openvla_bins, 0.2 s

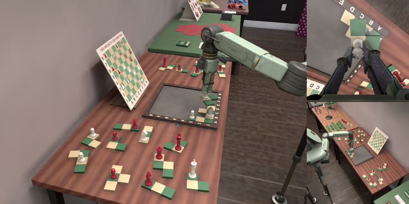R 235 -64 1196, -1 85 52, 26 51 -82, 19. Base. Camera 731, 1 -85 -53

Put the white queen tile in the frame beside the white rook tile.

136 116 168 128 175 159 0 128 128 128
